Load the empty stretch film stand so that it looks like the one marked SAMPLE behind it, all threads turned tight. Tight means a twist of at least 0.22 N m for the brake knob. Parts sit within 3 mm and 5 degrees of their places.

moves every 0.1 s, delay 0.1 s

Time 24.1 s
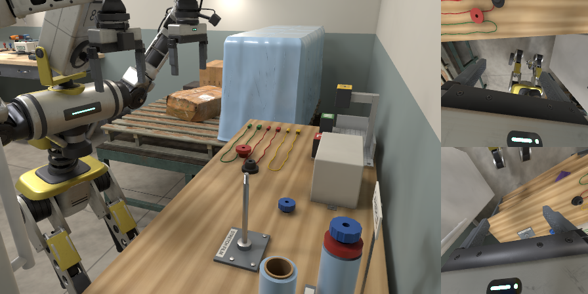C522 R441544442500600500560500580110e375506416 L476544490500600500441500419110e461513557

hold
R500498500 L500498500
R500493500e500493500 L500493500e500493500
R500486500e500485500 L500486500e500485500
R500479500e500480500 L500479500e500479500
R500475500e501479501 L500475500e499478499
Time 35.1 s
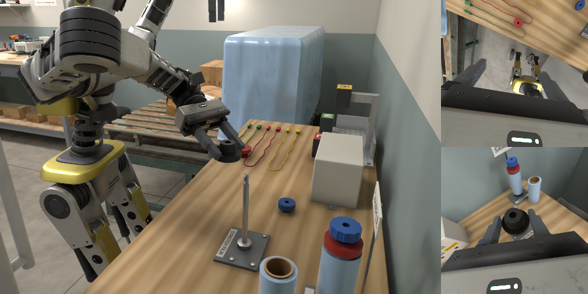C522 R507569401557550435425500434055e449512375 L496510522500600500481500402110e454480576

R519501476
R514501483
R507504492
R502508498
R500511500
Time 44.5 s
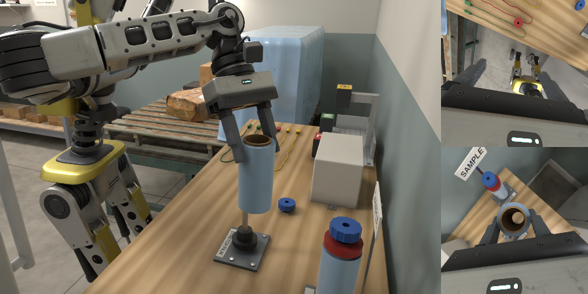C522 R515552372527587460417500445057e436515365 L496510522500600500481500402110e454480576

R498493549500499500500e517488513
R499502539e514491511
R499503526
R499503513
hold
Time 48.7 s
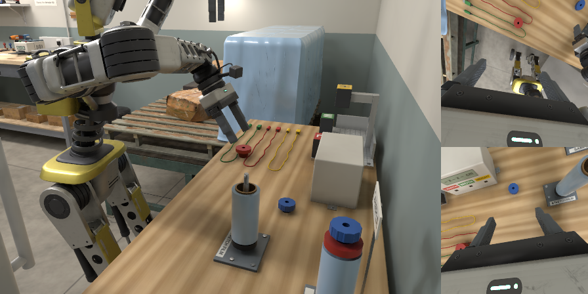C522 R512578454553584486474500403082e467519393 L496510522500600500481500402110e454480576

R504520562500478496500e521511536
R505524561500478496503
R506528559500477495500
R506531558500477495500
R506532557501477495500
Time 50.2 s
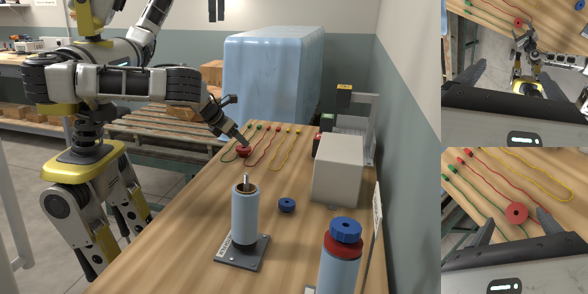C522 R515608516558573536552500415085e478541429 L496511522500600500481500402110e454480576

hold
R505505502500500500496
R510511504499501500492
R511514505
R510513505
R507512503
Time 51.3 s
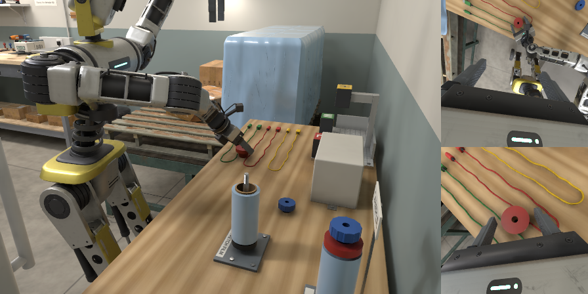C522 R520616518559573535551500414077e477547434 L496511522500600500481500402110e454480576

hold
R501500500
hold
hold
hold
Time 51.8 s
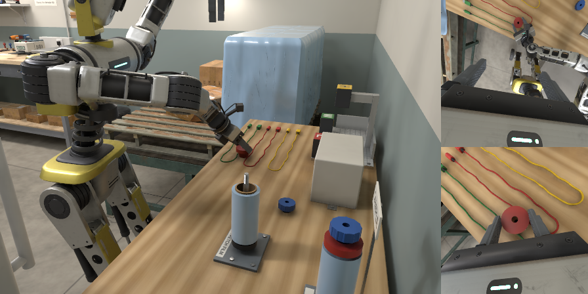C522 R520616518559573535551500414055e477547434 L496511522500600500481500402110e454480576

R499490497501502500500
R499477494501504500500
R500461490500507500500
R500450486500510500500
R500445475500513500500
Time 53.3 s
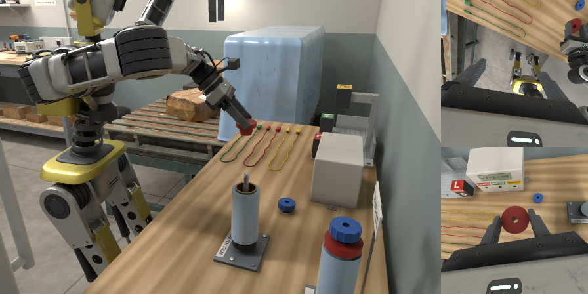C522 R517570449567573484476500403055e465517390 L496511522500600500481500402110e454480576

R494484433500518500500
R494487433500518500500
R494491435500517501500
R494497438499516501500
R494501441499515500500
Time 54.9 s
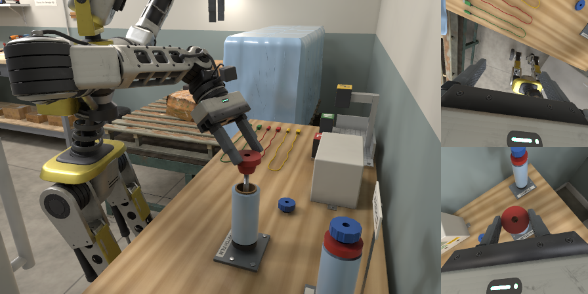C522 R514569392551573454433500426055e438521364 L496511522500600500481500402110e454480576

R500519500
R500523500
R500524501
R500520501
R500513500
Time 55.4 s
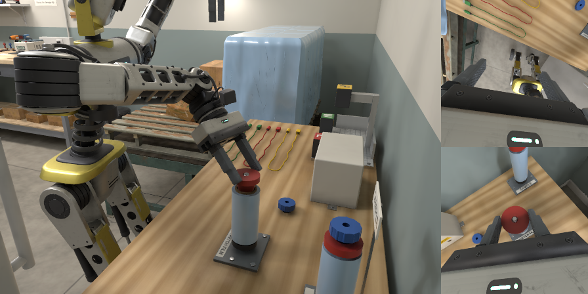C522 R514580392551573454433500426055e439525364 L496511522500600500481500402110e454480576

R500507500501500500500
R500503500501500500525
R500501500
hold
hold
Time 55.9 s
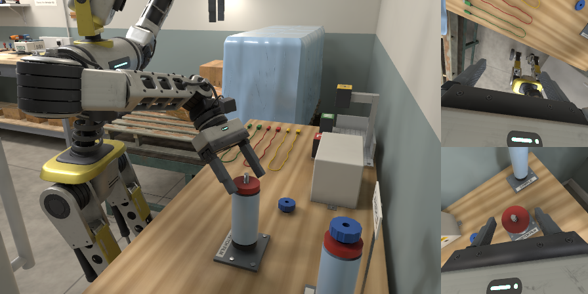C522 R514582392551573455433500425080e439526364 L496511522500600500481500402110e454480576

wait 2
R500489500
R500478501
R503469506501499501500
R508466513502497503500e505480507
R517477529504494506500
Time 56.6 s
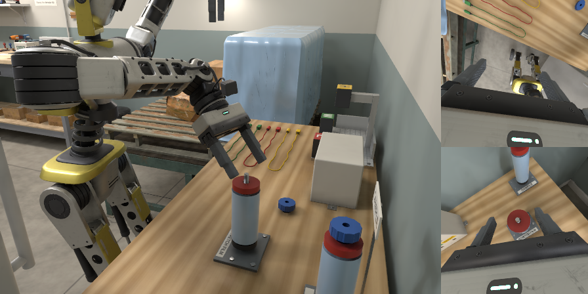C522 R515570395551575457435500424080e440521365 L496511522500600500481500402110e454480576

R525492543507491508500
R530508551509489512500
R532519551510488514500
R530535543511489516500
R527548532511491517496
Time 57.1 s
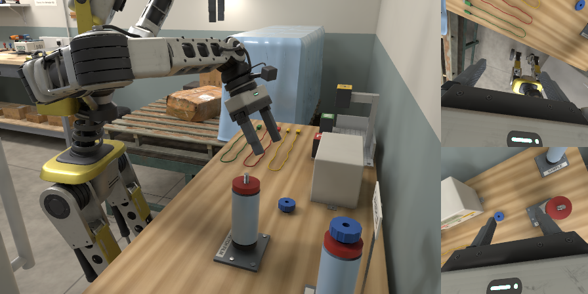C522 R529576420537590478450499413080e458521381 L496510523500600500481500402110e454480576

R524557523511493518500
R521560517510494518496e528533533
R519556514509494516500
R517549511507495515500
R512538508505496511500
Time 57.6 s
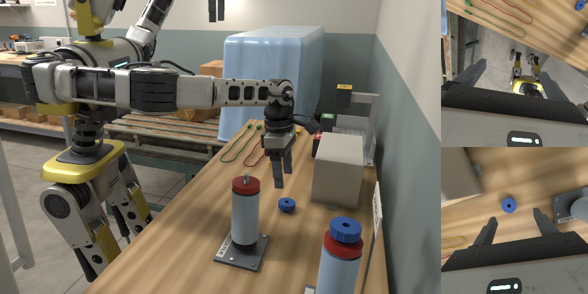C522 R540604430507600496461500408074e472539400 L496510522500600500481500402110e454480576

R508526505504497507500
R504513501502499503500
R501504500500500501500
hold
hold
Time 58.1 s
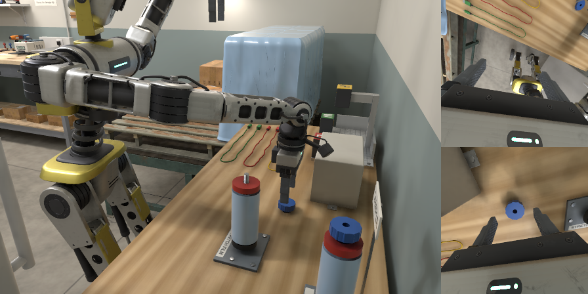C522 R542611432500600500463500407074e475544409 L496511522500600500481500402110e454480576

hold
hold
hold
R500500499
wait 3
R500507500500500500495
R500514500500500500491
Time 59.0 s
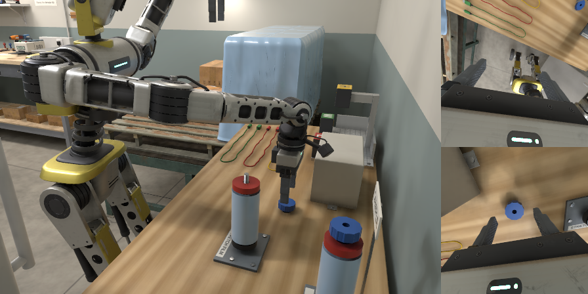C522 R542611432500600500463500407074e475545409 L496511522500600500481500402110e454480576

R500518501
R500516501
R500514501
R500511500
hold
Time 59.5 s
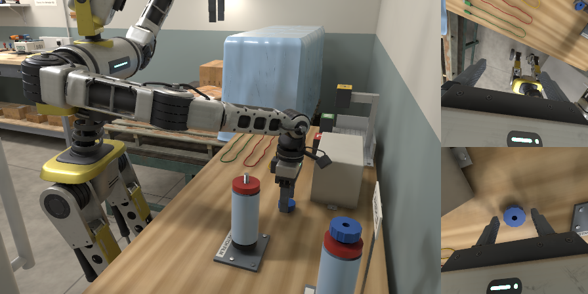C522 R542620432500600500463500407065e475549411 L496511522500600500481500402110e454480576

R500502500
hold
R500500500500500500462
hold
hold
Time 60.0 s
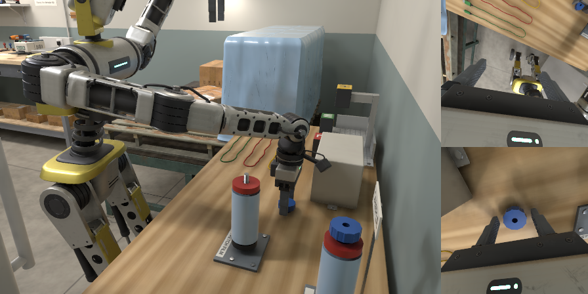C522 R542621432500600500463500407043e475550411 L496511522500600500481500402110e454480576

hold
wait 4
R500491499501499500500
R499480499
R498464498500498500500e498478486
R496453496500496501500e499471486
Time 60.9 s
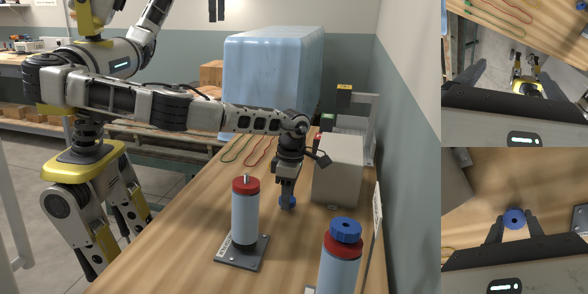C522 R542615431500600501464501407043e475545407 L496511522500600500481500402110e454480576

R493446491500495501500
R489445487500493500500
R484447481500490500500
R479451475500489501500
R474456469500488501500e477477466
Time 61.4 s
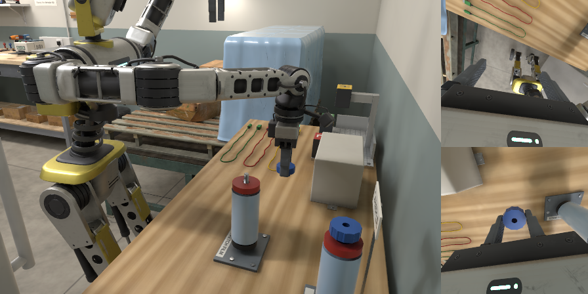C522 R536587424500600500477500403043e469530393 L496511522500600500481500402110e454480576

R471462465500486501500e472478465
R468472462500487501500
R468482461500489501500
R469493462501491500500
R471500465500492500500
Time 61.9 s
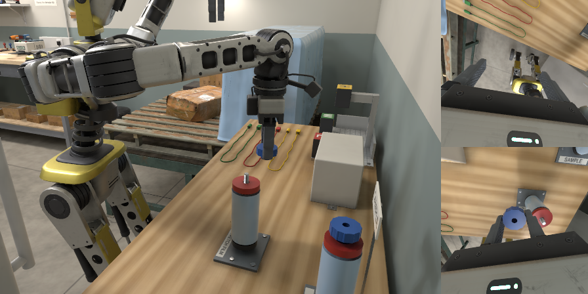C522 R521571404500600500499500400043e453524374 L496511522500600500481500402110e454480576

R477503473500495501500
R486503482500497501500
R494502491
R498501497
hold
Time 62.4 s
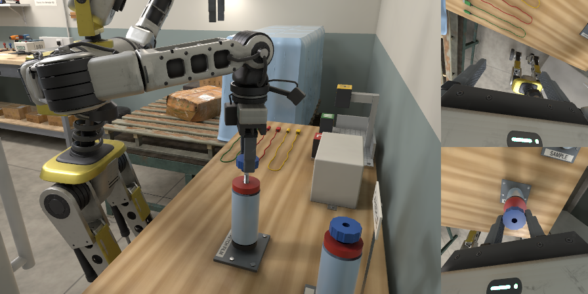C522 R513572393500600500506500400043e446526368 L496511522500600500481500402110e454480576

hold
hold
hold
R500500501
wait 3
R500501500
R500504500
R500505500
R500506499500500499500
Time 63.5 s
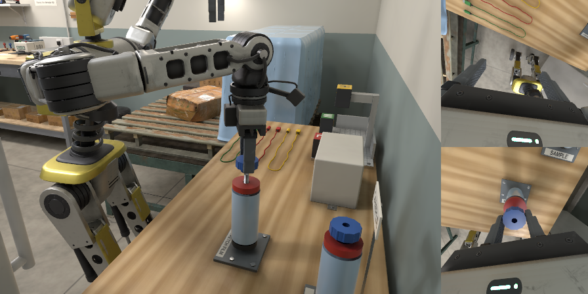C522 R513573394500600500506500400043e446526368 L496511522500600500481500402110e454480576

R500506499
R500506500
R500506500
R500506500
R500506500e500499500
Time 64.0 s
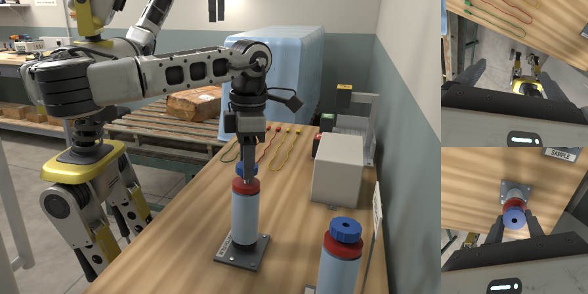C522 R513576393500600500506500400043e445528367 L496511522500600500481500402110e454480576

R500505500
R500500500
hold
hold
hold
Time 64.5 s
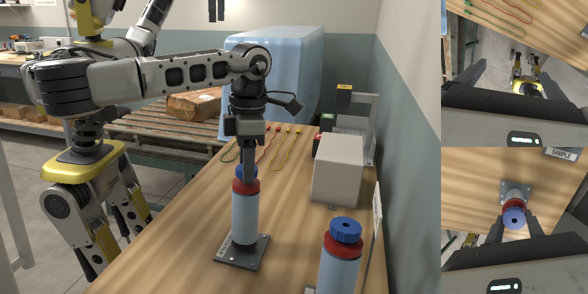C522 R512577393500600500506500400043e445527367 L496511522500600500481500402110e454480576

hold
hold
R500500500500525500504
R500500500500550500500
R500500500500560500500
R500500500500560500500
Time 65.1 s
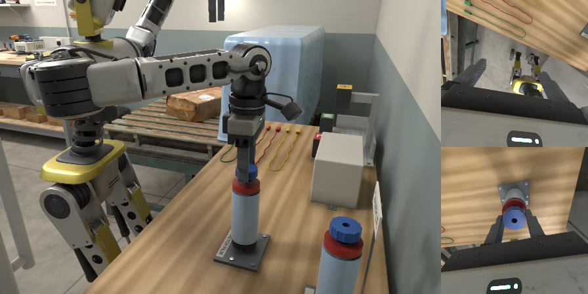C522 R512577393500600500451500413043e445528367 L496511522500600500481500402110e454480576

R500500500500560500500e501497501
R500500500500561500500
R500500500500561500500
R500500500500561500500e501496501
R500500500500561500500
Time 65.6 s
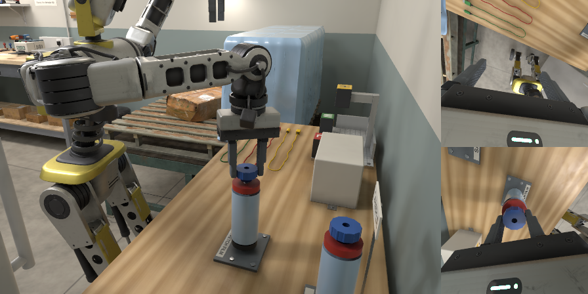C522 R513577393500600500400500506043e445526368 L496510522500600500481500402110e454480576

R500500500500561500500
R500500500500561500500
R500500500500561500500e499498500
R500500500500561500500
R500500500500561500500e498495500
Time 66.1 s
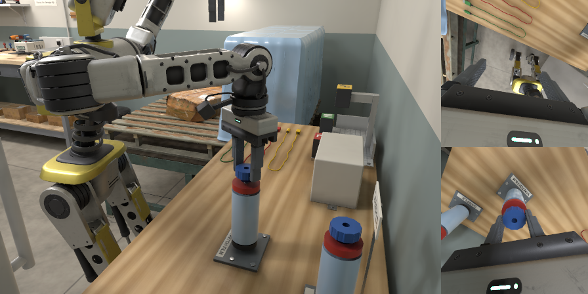C522 R513577393500600500462500593043e445526368 L496511522500600500481500402110e454480576

R500500500500561500500
R500500500500560500500
R500500500500560500500
R500500500500561500500e499497500
R500500501500561500500
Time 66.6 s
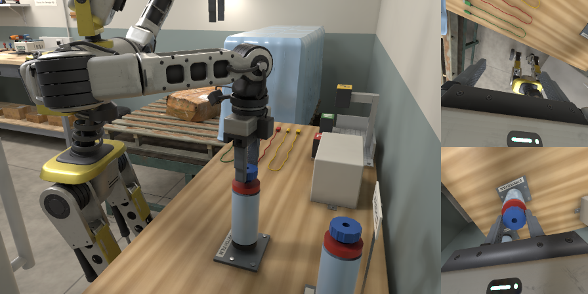C522 R513577393500600500567500574043e445524368 L496510522500600500481500402110e454480576

R500500501500561500500e498496500
R500500501500561500500
R500500501500561500500
R500500501500561500500e500495501
R500500501500557500500
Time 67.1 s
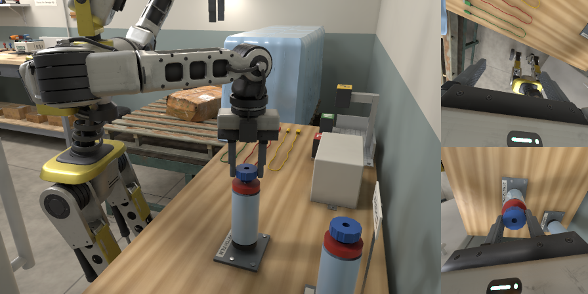C522 R512577393500600500592500462043e445523368 L496510522500600500481500402110e454480576

R500500501500536500500
R500500501500513500500
hold
hold
R500500501500475500511
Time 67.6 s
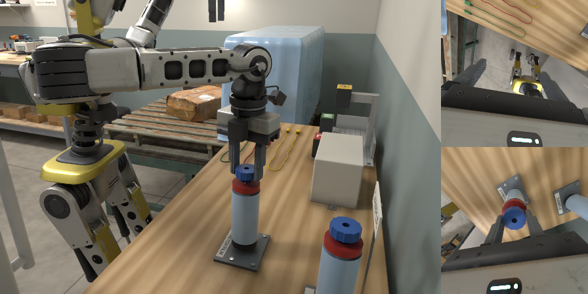C522 R512577393500600500582500443043e445522368 L496510522500600500481500402110e454480576

R500500501500450500500e501502500
R500500500500440500500
R500500499500439500500
R500500499500439500500e501502500
R500500500500439500500
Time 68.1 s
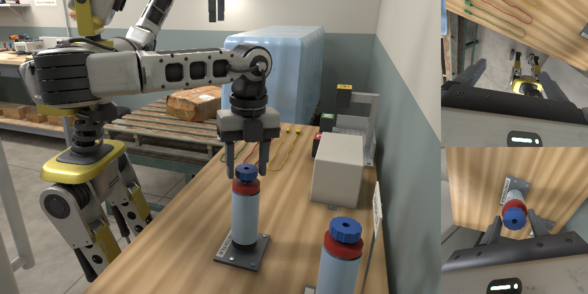C522 R512577393500600500591500541054e445524368 L496510522500600500481500402110e454480576

R500500500500439500500
R500500500500440500500e501503500
R500500499500440500500
R500500500500439500500e500500500
R500500500500439500500
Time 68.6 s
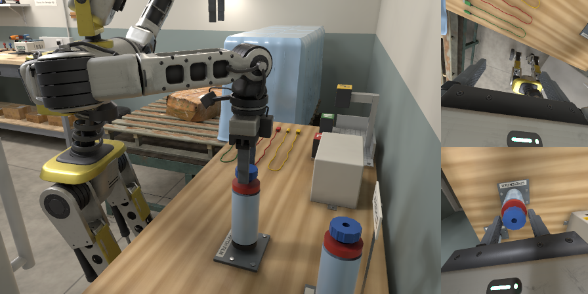C522 R512577393500600500503500600054e445525368 L496510522500600500481500402110e454480576

R500500500500439500500
R500501500500439500500e500501500
R500500500500439500500
R500499500500440500500
R500500500500440500500
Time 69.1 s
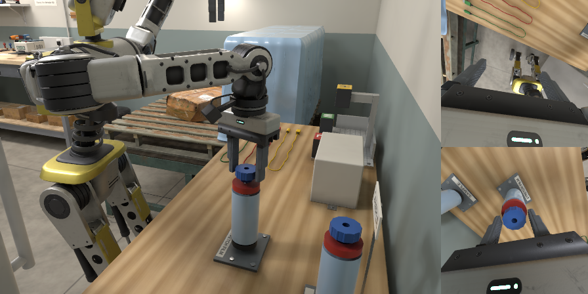C522 R512577394500600500411500546054e445526368 L496511522500600500481500402110e454480576

R500500499500439500500e500500500
R500500500500439500500
R500500500500439500500
R500500500500439500500
R500500500500439500500e498501499
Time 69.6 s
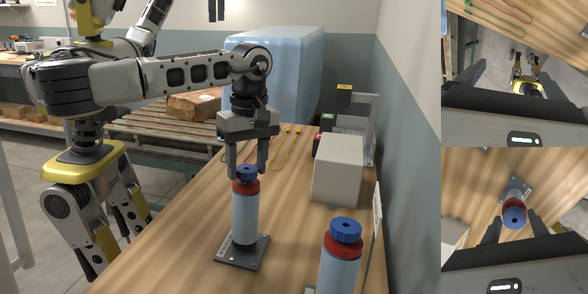C522 R513577393500600500427500431054e445528368 L496510522500600500481500402110e454480576

R500500500500440500500
R500500500500440500500
R500500500500443500500e500500500
R500500500500464500500
R500500500500491500483
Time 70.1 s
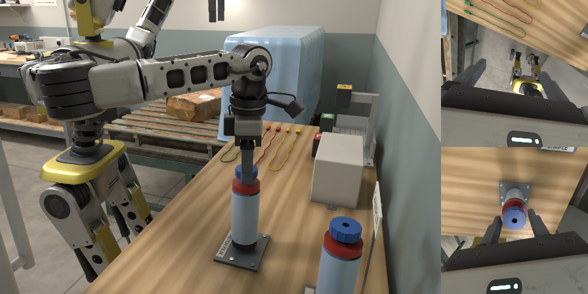C522 R512577393500600500504500400054e445528368 L496511522500600500481500402110e454480576

R500500500500522500500
R500500500500546500500
R500500500500556500500e499497500
R500500500500558500500
R500500500500559500500
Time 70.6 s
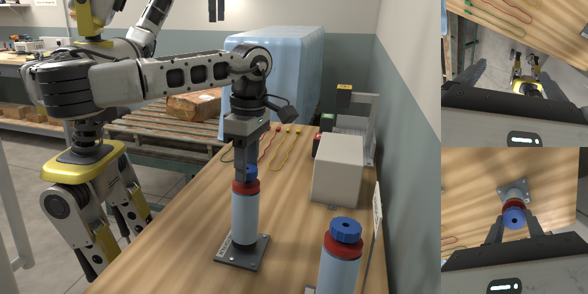C522 R512577393500600500435500424043e445527368 L496511522500600500481500402110e454480576

R500500500500559500500
R500500500500559500500e499496500
R500500500500559500500
R500500500499559500500
R500500500499559500500
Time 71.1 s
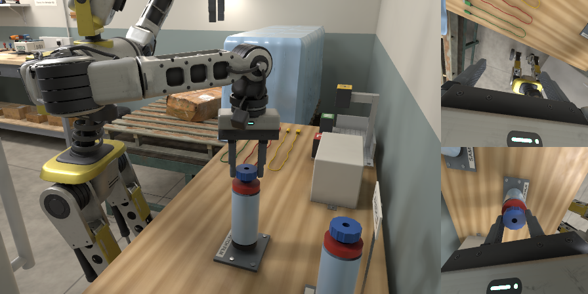C522 R513577393500600500405500532043e445527368 L496511522500600500481500402110e454480576

R500500500500558500500e499496500
R500500500500558500500
R500500500499559500500
R500500500500559500500e498496500
R500500500500559500500
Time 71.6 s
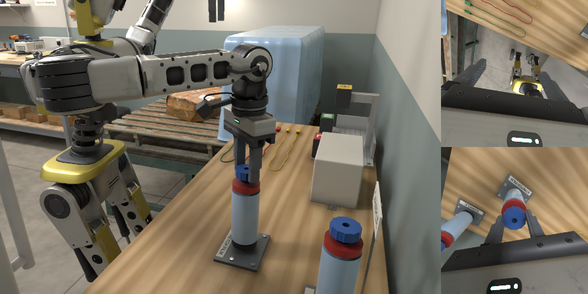C522 R513578393500600500473499596043e445525368 L496511522500600500481500402110e454480576

R500500500499559500500
R500500500500558500500
R500500500500558500500e499497500
R500500500500559500500
R500500500500559500500
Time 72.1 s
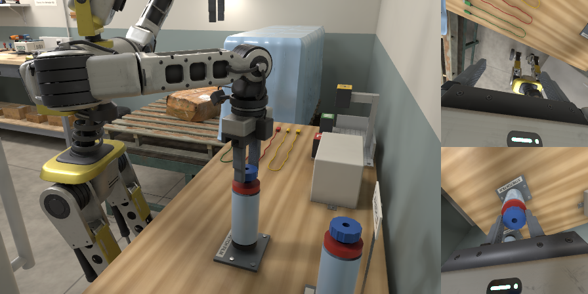C522 R513578393500600500573500569043e445524368 L496510522500600500481500402110e454480576

R500500501500559500500e500496501
R500500501500559500500
R500500501500559500500
R500500501500558500500e500495501
R500500500500558500500
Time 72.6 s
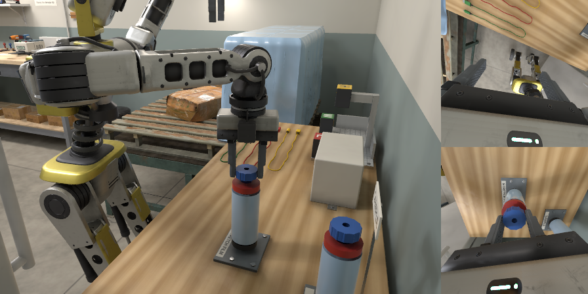C522 R513578393500600500595500468043e445523368 L496510522500600500481500402110e454480576

R500500500500555500500
R500500500500535500500
R500500501500513500500
hold
hold
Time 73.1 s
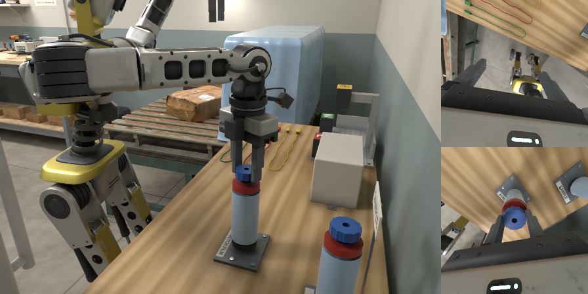C522 R512578393500600500566500425043e445522368 L496510522500600500481500402110e454480576

R500500500500475500511
R500500500500450500500e501501500
R500500500500440501500
R500500500500440500500
R500501500500439500500
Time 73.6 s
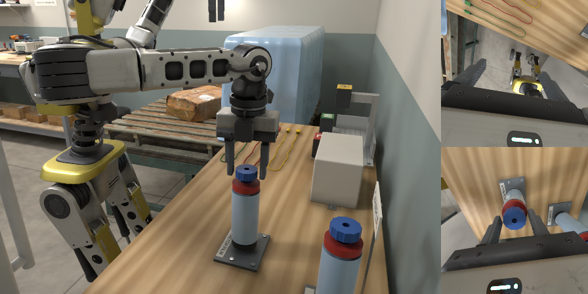C522 R513578394500600500600500495054e445523368 L496511522500600500481500402110e454480576

R500500500500439500500e500501500
R500500500500439500500
R500500500500439500500
R500500499500439500500e501502500
R500500499500440500500
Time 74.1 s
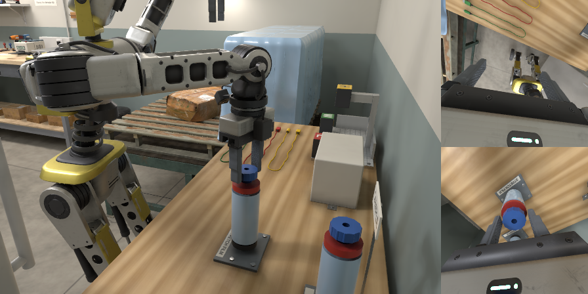C522 R513578393500600500538500593054e445525368 L496511522500600500481500402110e454480576

R500499500500440500500
R500500500500439500500e500500500
R500501500500439500500
R500500500499439500500
R499500500499439500500
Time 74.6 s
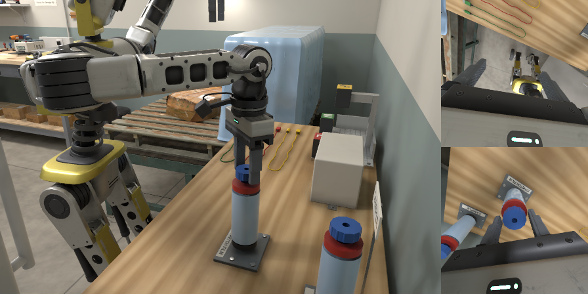C522 R512578393500600500442500581054e445526368 L496510522500600500481500402110e454480576

R500500500500439500500e500501500
R500500500500440500500
R501500500500440500500
R500500500500439500500e501501500
R500500500500439500500
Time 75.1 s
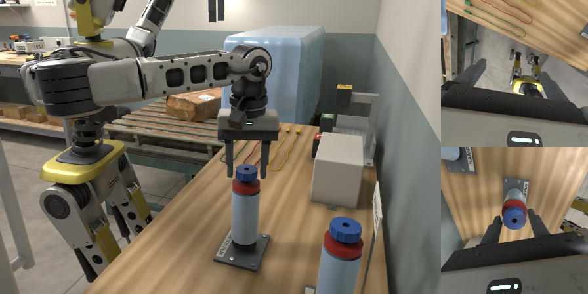C522 R513578393500600500404500472054e445527368 L496510522500600500481500402110e454480576

R500500500500439500500
R500501500500439500500e500501500
R500500500500439500500
R500499500500444500500
R500500500500464500500
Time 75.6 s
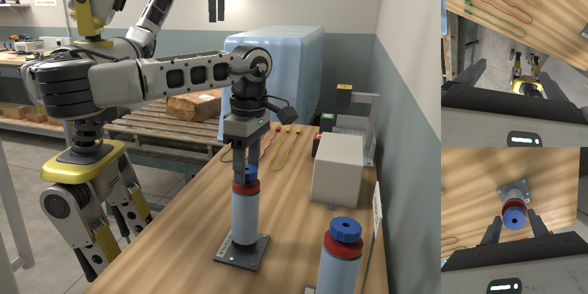C522 R512578393500600500471500404054e445528367 L496511522500600500481500402110e454480576

R500500500500491500483
R500500500500523500500
R500500500500547500500e499496500
R500500500500559500500
R500500500499561500500
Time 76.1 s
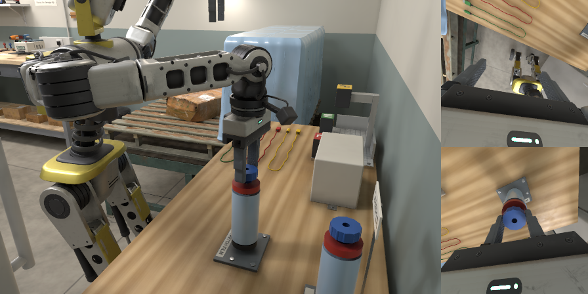C522 R512578393500600500431500427043e445528367 L496510522500600500481500402110e454480576

R500500500500561500500e499497500
R500500500500561500500
R500500500500561500500
R500500500500561500500
R500500500500561500500e501496501
